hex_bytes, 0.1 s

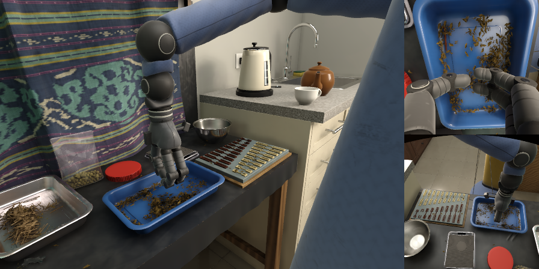R -110 336 564, -1 100 0, 61 0 -80, 4, tips 0 -14 159, 15 13 160, -15 13 160. Base. Camera 385, -1 34 94, 100 4 0

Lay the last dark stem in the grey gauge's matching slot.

8117EE7ED7FE7EF774F94800800800800800800800800800800800800
